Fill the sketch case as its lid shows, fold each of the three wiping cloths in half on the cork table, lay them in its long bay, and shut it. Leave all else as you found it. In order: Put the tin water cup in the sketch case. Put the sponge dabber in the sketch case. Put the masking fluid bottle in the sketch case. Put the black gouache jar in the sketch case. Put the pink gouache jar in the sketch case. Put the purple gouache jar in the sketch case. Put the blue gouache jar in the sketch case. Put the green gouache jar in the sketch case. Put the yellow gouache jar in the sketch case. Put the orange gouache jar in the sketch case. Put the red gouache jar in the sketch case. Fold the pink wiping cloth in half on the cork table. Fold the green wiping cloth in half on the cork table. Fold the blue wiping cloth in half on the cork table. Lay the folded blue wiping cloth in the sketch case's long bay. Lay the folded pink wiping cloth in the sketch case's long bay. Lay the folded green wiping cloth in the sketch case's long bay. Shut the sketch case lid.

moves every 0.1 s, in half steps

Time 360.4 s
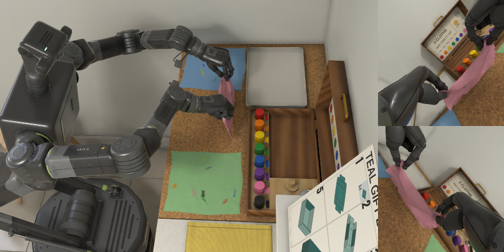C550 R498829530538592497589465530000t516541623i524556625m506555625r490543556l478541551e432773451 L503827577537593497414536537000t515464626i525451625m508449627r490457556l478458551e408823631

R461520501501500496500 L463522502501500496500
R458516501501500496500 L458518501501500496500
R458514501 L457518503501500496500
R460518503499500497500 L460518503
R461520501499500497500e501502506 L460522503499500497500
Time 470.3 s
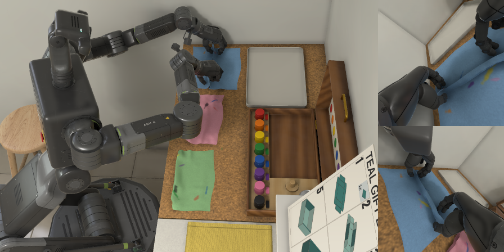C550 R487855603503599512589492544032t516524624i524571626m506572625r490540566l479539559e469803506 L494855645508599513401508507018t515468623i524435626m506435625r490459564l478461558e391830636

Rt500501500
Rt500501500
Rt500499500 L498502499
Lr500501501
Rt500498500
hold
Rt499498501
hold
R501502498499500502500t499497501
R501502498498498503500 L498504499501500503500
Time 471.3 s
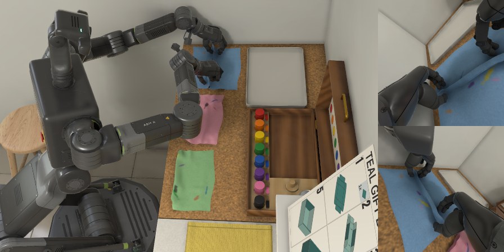C550 R487855603503599512589492544032t516524624i524571626m506572625r490540566l479539559e469803506 L494855645508599513401508507018t515469623i524436626m506436625r490460565l478461558e391830636

R501502498497498505500 L500504500501500506500
Rt499497500 L500504500501500506500
R499502497497500505500t498496500 L500502500501498506500
R499502497497500505500 L498502499501498506500
R499502497496500507500 L498504499500498507500
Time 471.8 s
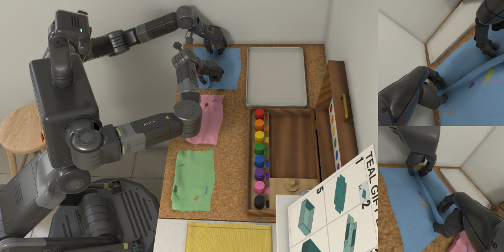C550 R487856603499600510589497545033t516524624i524571626m506572625r490540566l479539559e468802507 L494855645505599514400504506019t515470624i524436625m506436625r490460565l478461558e393828636

R499500497497500505500 L498504499500500507500
R499500497497500505500t498496501 L498504499502498508500t500504500i500496500m500496500r500500501l500500501
R499502497497498505500t498497501 Li500495500
R499502497496498507500 L500504500503498507500i500495500m500497500
R499502497496500507500 L499502502502500508500i500494500l501500501
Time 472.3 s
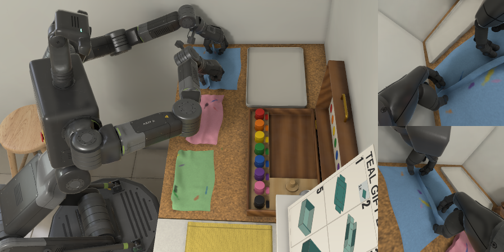C550 R487855603495600507589501546037t514520625i524571626m506572625r490540566l479539559e468802508 L494855645500599514400499505025t515473624i524435625m506433625r490460566l478461559e396827635

R499504497496500507500t500501500m500499501 L499502502502500508500i500494501
R498504496496500507500t501502500 L499502502501498506500
R498502496t502503499m500498501 L500504500501498506500
Li500495502
R498504496499500504500 Li500494502
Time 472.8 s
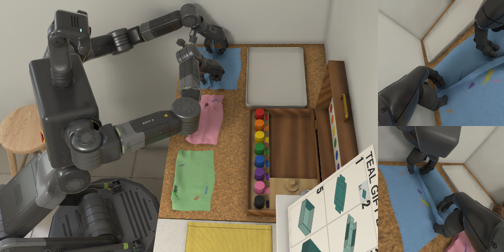C550 R487855603492600505589505546035t515522624i524571626m507572625r490540566l479539559e467801509 L494855645496599514400495505025t515474624i523434624m506433625r490460566l479461560e398826635

L499504502
L499504502i500493502
R497504498499500502500m500497500
Li500492502
hold
Li501491502
R492504497 L496504502
R489504498 L494504501
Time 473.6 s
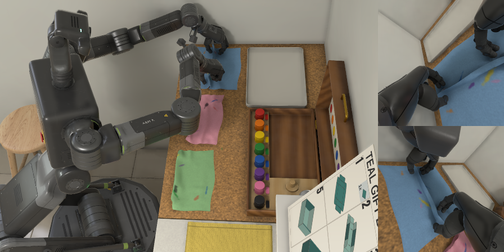C550 R487855603491599505589506546034t515522624i524571626m507572625r490540566l479539559e467801509 L494855645496599514400495505025t515474624i523434625m506433625r490460566l479461560e398826635

R485504497m499497500 L493502503
R484502499m499496500 L492504502i501491501
R484502499 L492504502
R484502499 L493504500
R484502499 L493502500i500495501
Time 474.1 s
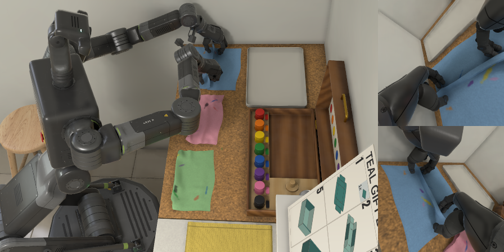C550 R485855603491599505589506546034t515522624i524571626m506572626r490540566l479539559e467801509 L493855645496599514400495505028t515474624i524430626m506433625r490460566l479461560e397826635

R487502498m501496499 L493502500
R488502500 Li500497501
Li500499500
L497504501
Rm500499500 Li500501500
Li500502500
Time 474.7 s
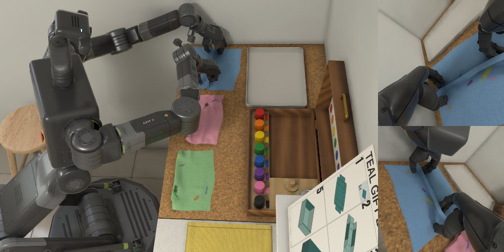C550 R483855603491599504589506546033t515522624i524571626m506569625r490540566l479539559e467801510 L492855645496599514400495505028t515474624i524429626m506433625r490460566l479461560e396826636

Rm500500501 Li500503500
hold
R497500498m500501501 Lt500498500i500507499m500503500
R497500498500500500500 Lt500497500i499508499m500505500
R497500498501500498500m500502500 Li499506499
R498500496502500497500 L497502501t500497500i499502499m500505500
R498500496503500495500 L497502501
R498498496503500495500m500502501 Lt500497500
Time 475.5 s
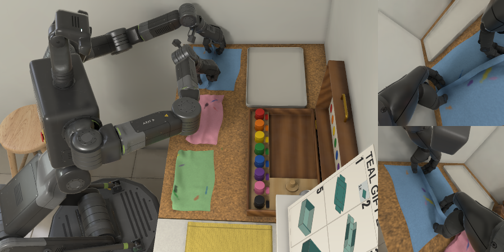C550 R483855603493600506589504546034t515522624i524571626m506570625r490540566l479539559e468801509 L492855645496599514400495505020t515470624i524431625m506439625r490460566l479461560e396826636

R498500496503500495500 L500502500
R499500497504502493500m500502501 L500502500500500500500t500497500i500499500
R499500497504502493500 Lt500499500i500502500m500502500
R499500497503502495500 L499502502t500502500i500499500m501500500
R499502497503500495500 Lt500499500i500504500m500499500
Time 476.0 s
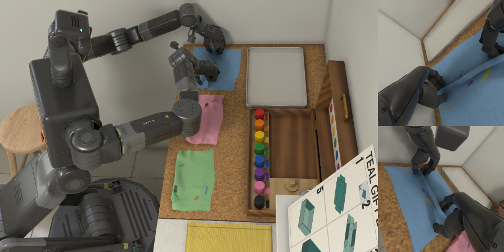C550 R483855603498600508589498545034t515522624i524571626m506571625r490540566l479539559e468802508 L493855645496599514400495505016t515468624i524432625m506441625r490460566l479461560e396826635

R498502496503500495500m500502501 L502502501m500499500
R498502496503500495500
R499502497503500495500m500501500 Li500504500
R499502497m500500499 Li500504500
Rt499500501m500499499 Li500504500
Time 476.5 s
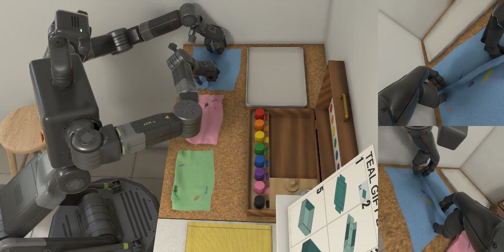C550 R483855603501599511589494545035t515522624i524571626m506572626r490540566l479539559e468802507 L493855645496599514400495505014t515466624i524435625m506440625r490460566l479461560e397826635

L497504501i499501500m500501500
Rt499501501 Lt500501500i499502499m500500501
Lt500499500i499503500m500501500
L497504501t500494499i499505499m500503499r500499498l500500499
Rt499500500 Lt501490497i499507498m500505497r500500497l500500497
Lt500501501i500504500m500499500r500500501l500501500
Rt499494499i500506500m500505500 Li500504500
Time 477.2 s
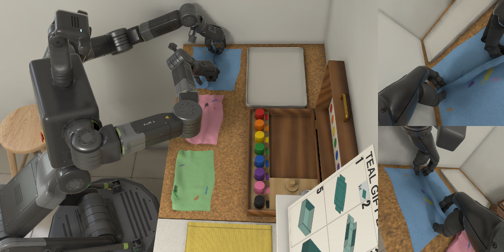C550 R483855603501599511589494545034t515522625i524571626m506572625r490540566l479539559e468802507 L494855645496599514400495505004t516460622i524438625m506444624r491460564l479461558e397826635

R494504498t499487499i500511500m500511500 Lr500500502l500500502
Rt499485499
R488502500t498485500
R488502500t499486500
R486502500t499487500 Li500502500
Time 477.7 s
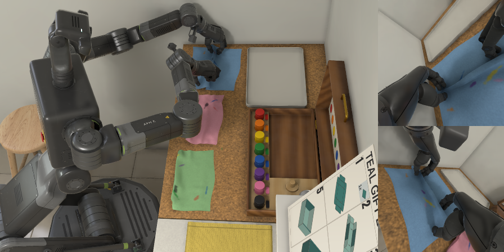C550 R482855603502599511589494545054t514513624i524582626m506582625r490540566l479539559e468802507 L494855645496599514400496505011t515466625i524439626m506440625r491460566l479461560e397826635

R488504500
R487504501t500490500 Li500503499
R488504500
Rt501492500
Li499503499
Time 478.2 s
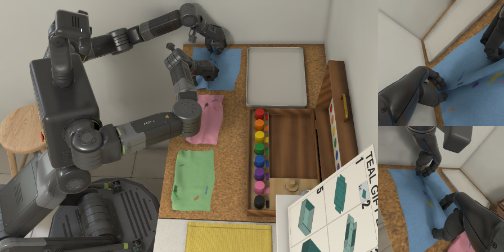C550 R481855603502599511589494545058t513510624i524582626m506583625r490540566l479539559e468802508 L494855645496599514400496505011t515466625i524439625m506440625r491460566l479461560e397826635

Rt502493500
Rt503493500
hold
Rt503494500
hold
R496502499
R498498499t502501501i500496500m500496500
R497498498500500500500t501509501i500491500m500491500
R496498499499500502500t501512500i500488500m500488500
R498494499i500494500m500495500
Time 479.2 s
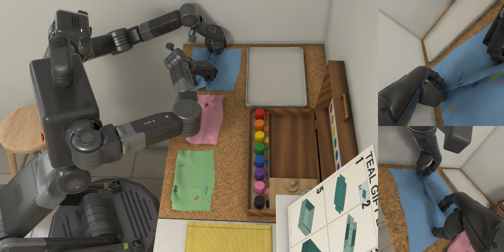C550 R480855603501599510589495545045t514514625i524574626m506575625r490540566l479539559e468802508 L493855645496599514400495505011t515466625i524440625m506440625r491460566l479461560e397826635

R501492498498500503500t501510500i500495500m500495500 Li500503499
R504488498498500503500t500501500i500497500
R505488496497500505500t500505499i500494499m500495499r500501498l500501499
R506488494t500502500i500499500m500499500r500500501l501500500
R507490493t500503500i500498500m500499500r500500501
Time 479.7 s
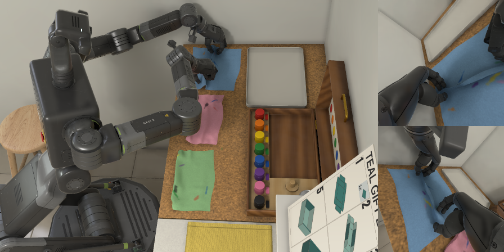C550 R481853603498600508589498545029t515524624i524567625m506569625r490541565l479539559e468801508 L494855645496599514400495505011t515466625i524440625m506440625r491460566l479461560e397826635

R511494490t500500501i500503500m500501500l500500501
R513496492i500502500 Li499503500
R510498492i500502500
R506498494
R502498497
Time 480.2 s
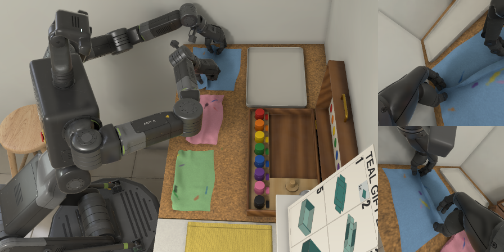C550 R484853601498600508589498545031t515524625i524569625m506570625r490540566l478539560e469800506 L494855645496599514400495505011t515466625i523440626m506440625r491460566l479461560e397826635

hold
Li500502499
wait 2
R498500499499500502500
R499502497
R499504497
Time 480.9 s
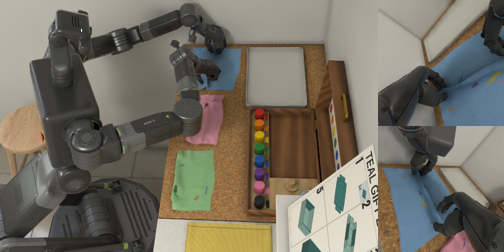C550 R484853601497600508589499545031t515524625i524569625m506570625r490540566l478539560e469800507 L494855645496599514400495505011t515466625i524440625m506440625r491460566l479461560e397826635

R501506498
R501508498502500501500
R501508498 Li500502499
hold
R499502497
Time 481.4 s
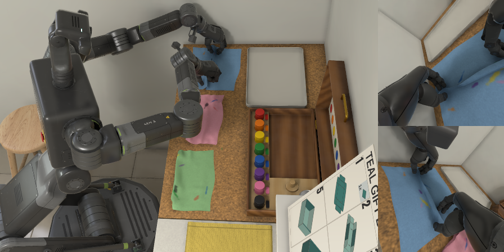C550 R484855601496600508589500545031t515524625i524569625m506570625r490540566l478539560e469801506 L494855645496599514400495505011t515466625i524440625m506440625r491460566l479461560e397826635

hold
Li499502500
hold
Rt500500499
hold
Rt500506500i500495500m500495501 Lt500494500i500505500m500505500
Rt500504500m500491500 L498502499
Rt500504500i500495500m500495500 Lt500494500i501500500m500505500
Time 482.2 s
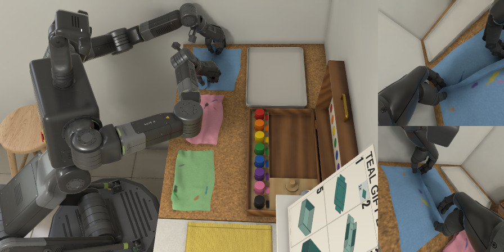C550 R484855601497600508589499545024t515528625i524566626m506566626r490540566l478539560e469801506 L494855645496599514400496505005t515463625i524441626m506444625r491460566l479461560e397826635

Rt500505500i500494500m500494500 Lt500494499i500499499m500505500
R499498497m500497500 Lt500493499m500505500
Lm500505500
Rt500503499i500497499m500497499r500500499 Lm500507499
Rt500507498i499495499m500495499r500500498l501500498 Lt500497499m500503498
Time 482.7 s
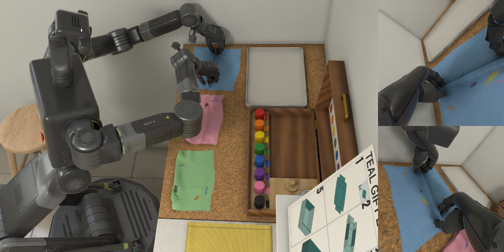C550 R484855601496600508589499545013t515533624i524560625m506560625r490540566l478539560e469802506 L494855645496599514400495505002t516460625i524440625m507447627r491460566l479461560e397826635

Rt500508497m500495498r500500497 Lt500491497i500503500m499505497r500500499l500500499
Rt500505498m500497499r500500497l501500497 Lt500486495i499505499m499507496r500500497l500500497
Rt500501500r500500497 Lt501485495i499506499m499509496l501500497
Rt500498501m500501501r500500497l500500498 Li499505498r500500497
Rt500497501i501501500l500500498 Lr500500497l501499498
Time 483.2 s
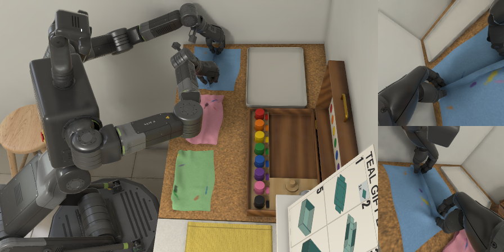C550 R484855601496600508589499545003t515538623i523556625m506556624r490540562l479539556e469802506 L494855645496599514400495505000t516459625i523442625m507446627r491460563l479461557e397826635

Rr500501499l500501499 Ll500500498
Rt500502500i500499500m500499500 Lr500500497l500500498
Rt501507498i499496499m500496498r500501499l500501499 Lr499500497l500500498
Rt501508498r500501498l500501498 Ll500499498
Rt501507498i499496499r500500497 Lr500499497l500499498
Rr500501497l500501498 Lr500499498l500499498
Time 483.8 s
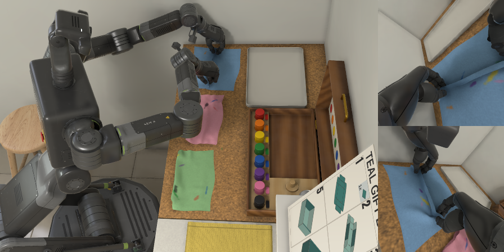C550 R484855601496600508589499545000t516540623i523555625m507554623r490541559l479541554e469802506 L494855645496599514400495505000t516459625i523442625m507446627r490460558l479460553e397826635

Rm499498500l500501498
Rm499497499r499501498 Lr500499499l500499499
Ri500496498r499501498 Ll500499499
Rt501506498m500497499l500500499 Lr500499499
Rr500501499 Lr499499499
hold
L498500499r499498499
R499494497 L498496499501500498500
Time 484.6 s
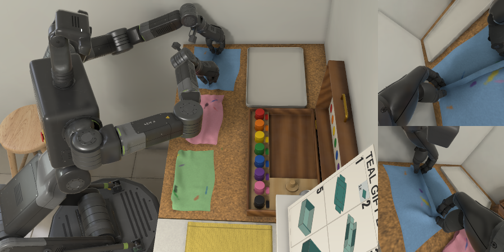C550 R484855601496600508589499545000t516540623i524555624m506554624r490543556l478542551e469802506 L494855645496599514400495505000t516459625i523442625m507446627r490457556l478458551e397826635

R501488498 L498492499r500499500
R502480497499500497500 L499484497501500496500
R503474495499498494500i499496499 L501474496499502494500
R504468493499498494500 L502464497498504492500
R509462494499498494500 L502460497498504492500
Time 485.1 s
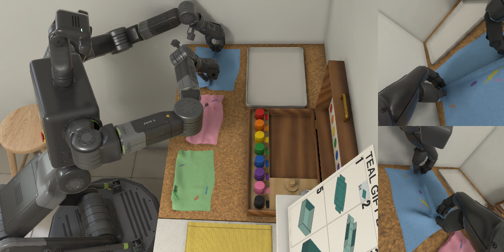C550 R486851601499600507589497546000t516540623i523555625m506554624r490543556l478542551e469799506 L494851645500599513400499507000t516459625i523442625m507446627r490457556l478458551e396825636

R509454494500498493500 L503454495497504491500
R510450492498498492500 L502450494498504489500
R510448492498498492500 L502448494496504488500
R513448492498498492500t500507498 L503446492496504488500
R512448493499496490500 L504446493496504488500
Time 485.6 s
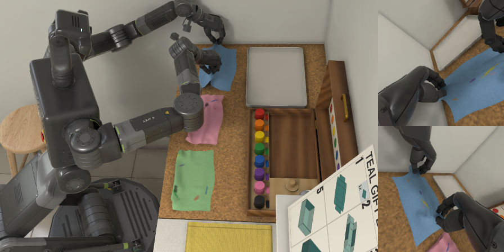C550 R489839600506600506588492548000t516540623i523555625m506554624r490543556l478542551e471792505 L495839644509599510401508510000t516459625i523442625m507446627r490457556l478458551e396823637

R513448492498498489500 L507448493498504489500
R513448492499498487500i499495499 L507448493499504487500
R513448492499498487500m500497499 L507448493497504486500
R513448492499498487500 L505450492497504486500
R514448490497500486500t501508498i499495498e499478502 L507448493497504486500
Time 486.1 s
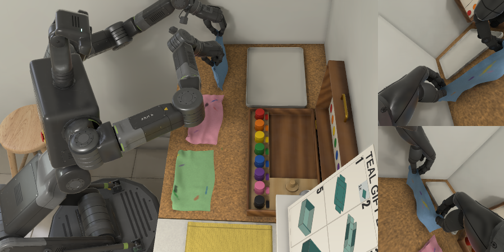C550 R492827598516599505586484549000t515540623i523554625m506553624r490543556l478542551e471785504 L498828643520598508403519513000t516458625i523442625m507446627r490457556l478458551e396821638

R515448491497500486500m500497499 L508448491497504486500
R517450492499498487500i499495498 L511448490497504486500
R523454491498498489500i499494498m500496498 L517454489499504487500
R528460490498500489500 L524460492499504487500
R533468490498500489500 L532468492498502489500
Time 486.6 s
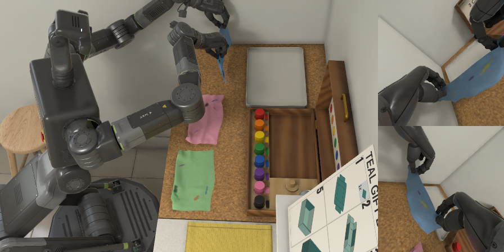C550 R498817597525597503583476550000t516540624i524555625m507554624r490543556l478542551e471780503 L502817641531595505406530515000t516458625i523442625m507446627r490457556l478458551e399819638

R536478492499500490500t501508497 L534478491498502492500
R533486493500500493500 L532486492500500493500
R529490493 L528490494
R520492494501500496500 L519492496501500496500
R515494495 L515494495
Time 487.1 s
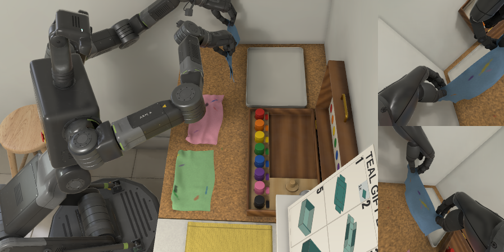C550 R505814596530595503582473550000t516540623i524555625m507553624r490543556l478542551e471778502 L509815640535594504407534516000t516458625i523442625m507446627r490457556l478458551e404817635

hold
hold
hold
hold
hold
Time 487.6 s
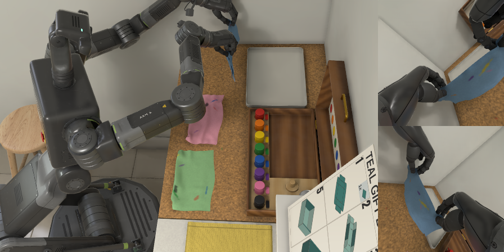C550 R506814596530595503582472550000t516540623i524555625m507553624r490543556l478542551e471778501 L510815640535593504407534516000t516458625i523442625m507446627r490457556l478458551e405817635

hold
hold
hold
hold
hold
